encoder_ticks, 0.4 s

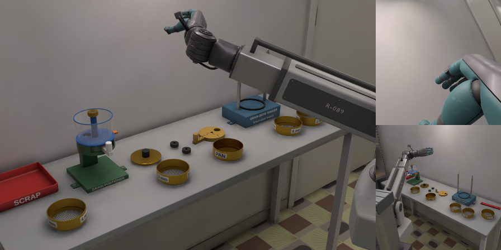R joints -14 108 93 95 65 -42, 749 -14 445, 94 -27 -20, -19 -92 36, 65, tips 15 7 122, 21 87 123, 4 88 123, -12 88 120, -28 90 104. Torso joints 503. Camera -3 1144 765, 47 -77 -44, -85 -52 0
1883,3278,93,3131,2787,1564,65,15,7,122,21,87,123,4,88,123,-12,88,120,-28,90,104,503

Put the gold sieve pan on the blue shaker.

1948,3256,69,3059,2549,1423,39,15,17,122,21,71,123,4,70,123,-12,71,120,-28,79,107,503
